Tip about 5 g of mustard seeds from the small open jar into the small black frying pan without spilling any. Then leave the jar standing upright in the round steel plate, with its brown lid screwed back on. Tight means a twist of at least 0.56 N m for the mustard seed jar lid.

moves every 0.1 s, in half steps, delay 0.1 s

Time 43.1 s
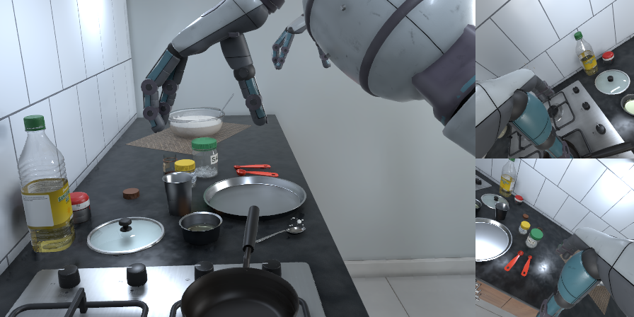C519 R547541582500600501400500497119t521486652i530629654m506630655e677520617 L490538403499600500600501503119t522514652i530370654m506370654e581543329

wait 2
Ri501500500m501500500
Ri503500500m502500500
Rm503500500
Ri503501500
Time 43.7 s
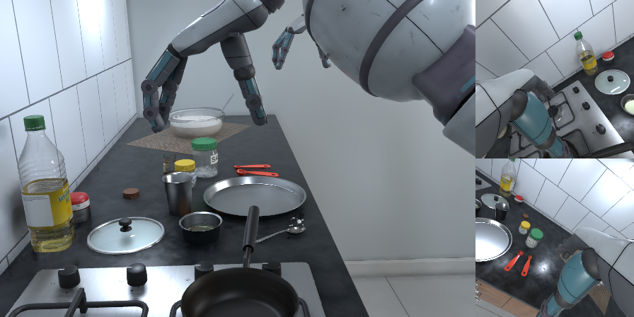C519 R547541582500600501400500497119t521486652i532629654m507630655e677520617 L490538403499600500600501503119t522514652i530370654m506370654e581543329

hold
hold
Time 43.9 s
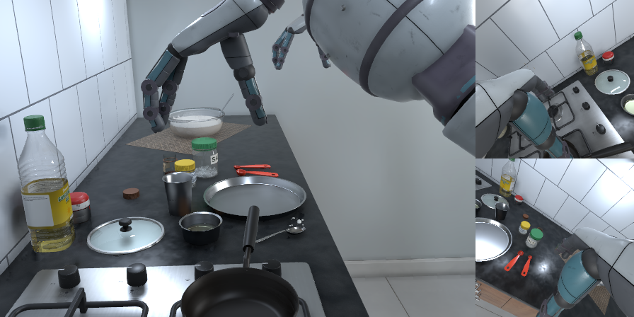C519 R547541582500600501400500497119t521486652i534630654m509630655e677520617 L490538403499600500600501503119t522514652i530370654m506370654e581543329

hold
R500502500i500497501 L501500498
R498508501496500501500t500503501i500494501m500496500 L500500487500498500500t500497501i500503501m500504500
R496518501492500500500t500507501i500491501m500493500 L500500471500494500500t500493501i500507501m500507500
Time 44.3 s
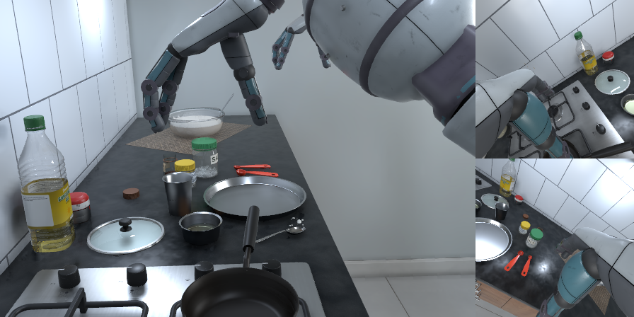C519 R547542582500600500400500497119t521487652i534627655m509629655e677521618 L490538402499600500600501503119t522513652i530371654m506371654e582543328

R491532503485502500500t500510501i500490500m500490500 L502500444500490500500t500490501i500510501m500510500
R486546504479502500500t500511501i500490500m500489500 L504500424500488500500t500489500i500510500m500511500
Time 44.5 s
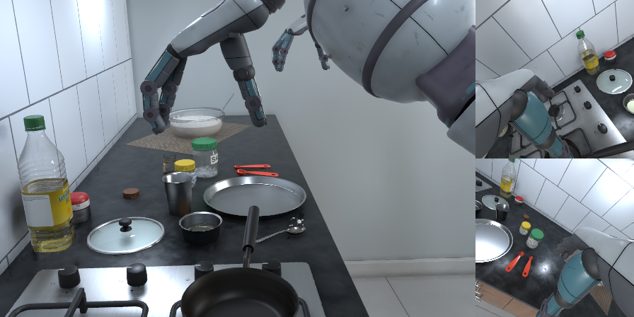C519 R546545582500600495400500497108t522493653i534620655m509623654e677524619 L490538397499600500600501506109t522507653i530378655m506377654e583544326

R482564505473502500500t500510500i500490500m500489500 L503500405500484500500t499498500i500503500m500501500
R478576504468502501500t500510500i500490500m500489500e495550509 L503500399500484500500t500493501i500503500m500503500e538500455
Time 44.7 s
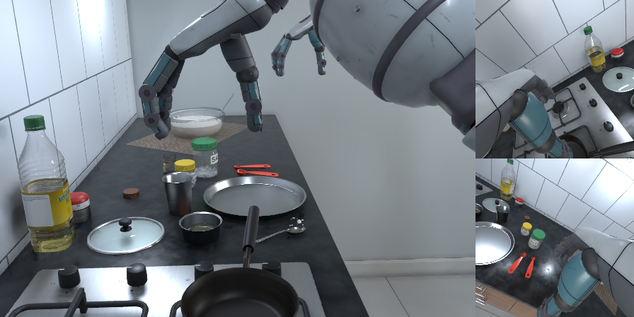C519 R545549583500599489400500498098t521498654i534615655m509618654e676533621 L490539390499600500600501510099t522502653i530383655m506382654e586545322

R475584505465502500500t500510500i500491500m500489500e511530505 L502500394500482500500t500498500i500501500e542498456
R474586505462502501500t500504500i500496500m500495500e508512502 L505498393500482500500t500496500i500504500m500505500e540498458
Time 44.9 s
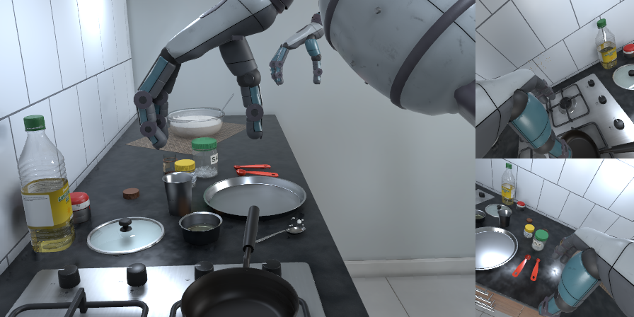C519 R543557583500597477400499499085t522505653i534609655m509611654e676536621 L490539380499600500599500516098t522500654i530383655m506381654e591544317

R465582504462504501500t500504500i500497500m500495500e494528505 L505498393500482500500t499500500i500501500m500501500e536502463
R454578507465504500500t500503500 L502500396498482499500t500489501i500507501m500504500e535500467
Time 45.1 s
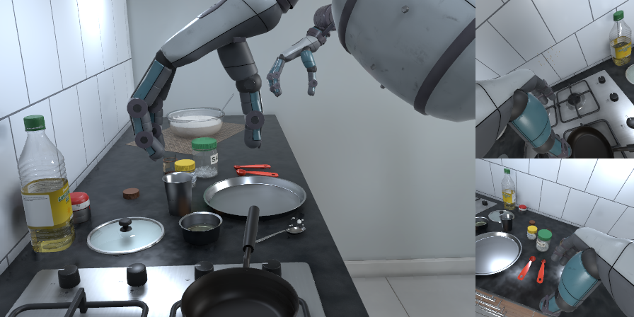C519 R540565582499593464400499499078t522508653i534606655m509607654e676538622 L491538369499600500597501522094t522498653i530385655m506384654e595545313

R438568504469502499500t500503500 L502502396498482499500t500500499i500500499m500501500
R424554504473502500500i500499500 L501500398498484499500t500501500i500500499m500501500
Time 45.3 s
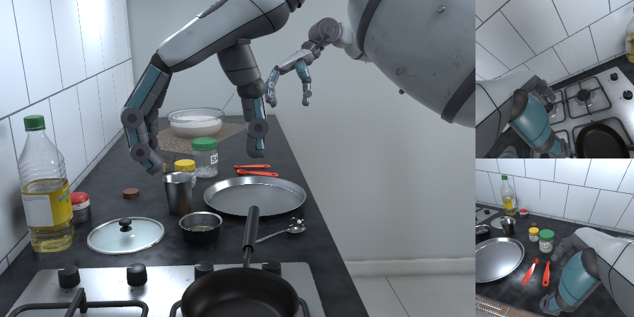C519 R533573583499587451400499501074t522510653i534604655m509604655e672544623 L491538356499600500595501530085t522493654i530389655m506386654e598545309

R410546500477502501500t500506500i500496500m500496500 L503504401500484500500t500494500i500505500m500505500
R399532501479502502500t500499500i500501500m501500500 L502500411500484500500t500501500i500500501m500501500
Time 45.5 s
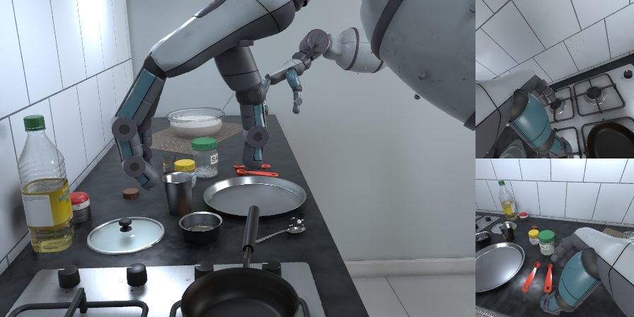C519 R525578583498582443400499502072t522512653i534603655m509604655e663555623 L492538346500600500594500535088t521495654i530388654m506387654e601546307

R391526501481502501500t499500500i500501500m500501500 L502500432500488500500i500499500
R387524502484502499500t500499500m500502500 L501500456498492499500e514494488
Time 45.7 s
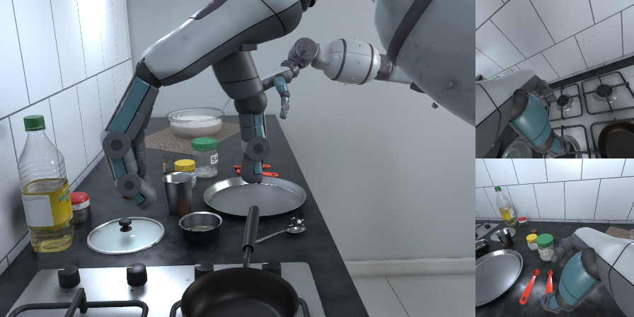C519 R517580583498579439400499502071t522512654i534603655m509603655e651569620 L492538339500600500592500539084t521493654i530389655m506388654e603546305

R383522501483502501500e371582451 L499500481
R385522499483502501500
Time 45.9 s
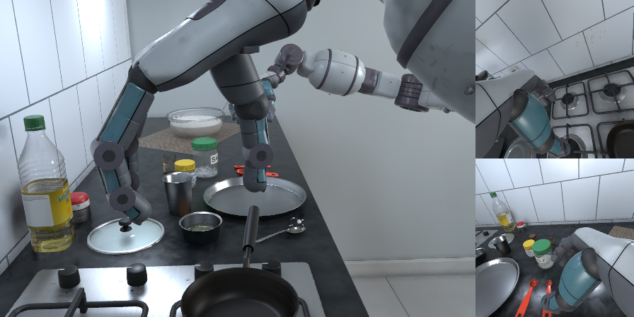C519 R505583583498575434400500502072t521512653i534604655m509604655e638579615 L492539336500600500591500541089t521496653i530387655m506387654e604545304

R388518498485504502500
R393526493485504502500
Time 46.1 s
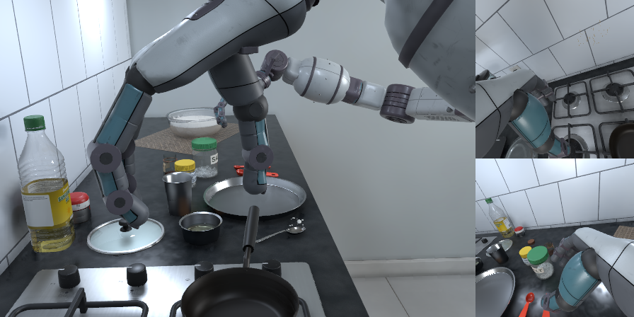C519 R491585582498569428400500503072t521512653i534604655m509604655e625583609 L492538335500600500591500541089t521497653i530387655m506387654e604545304

R397526488483502501500 L501502498
R400530485483502501500
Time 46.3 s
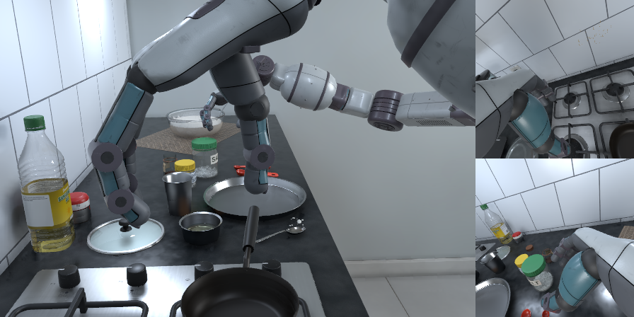C519 R480588581497565424400500503072t521512653i534604655m509604655e614586602 L492538335500600500591500541089t521497653i530387655m506387654e604545304

R406534478483504501500 L500500500
R414536474485504502500
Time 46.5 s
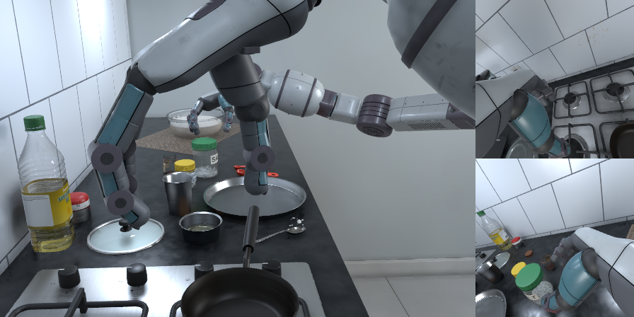C519 R473590580497561421400500503072t521512653i534604655m509604655e604587595 L492539335500600500591500541089t521497653i530387655m506387654e604545304

R421536470485504502500
R425534471485504500500
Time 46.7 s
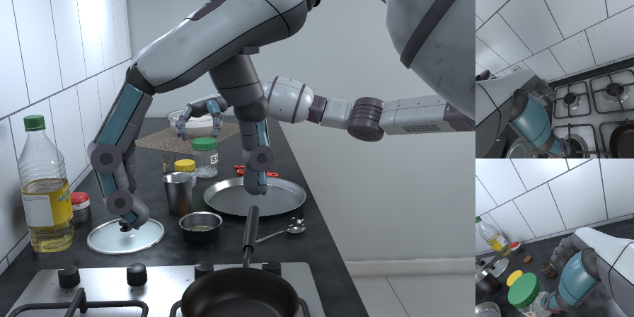C519 R464593577496556417400500504072t521512653i534604655m509604655e596588588 L492538335500600500591500541089t521497653i530387655m506387654e604545304

R437530475487502500500
R447524480489502501500
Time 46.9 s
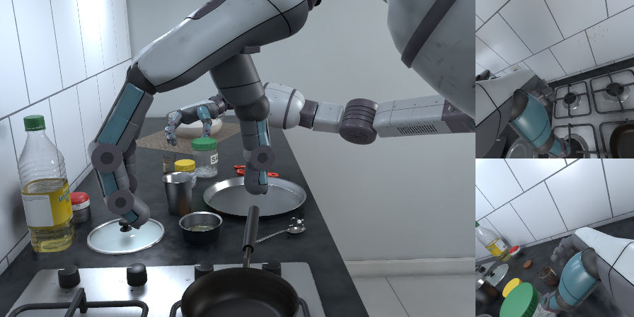C519 R457597574496551414400500505072t521512653i534604655m509604655e588586580 L492538335500600500591500541089t521497653i530387655m506387654e604545304

R464516487
R478510491498502501500
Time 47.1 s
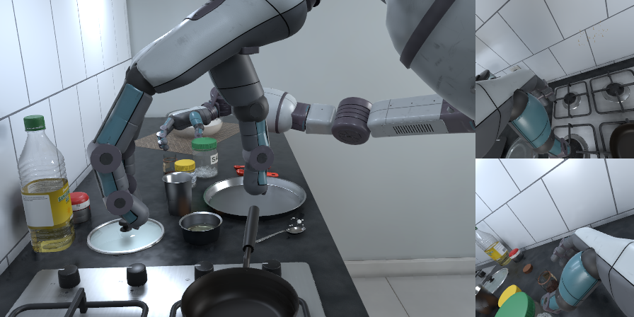C519 R451599571496547412400500505072t521512653i534604655m509604655e583583575 L492539335500600500591500541089t521497653i530387655m506387654e604545304

R490504497
R496502501500502500500
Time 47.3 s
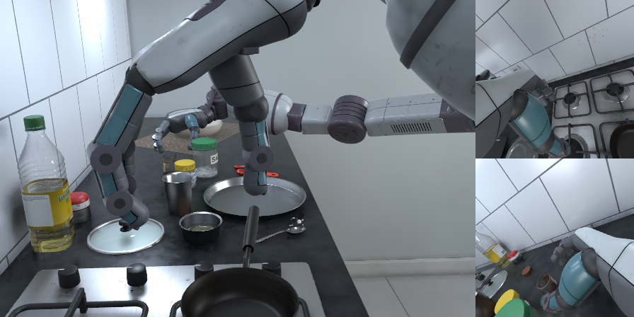C519 R450600570495547412400500505072t521512653i534604655m509604655e582582573 L492538335500600500591500541089t521497653i530387655m506387654e604545304

hold
R500500500
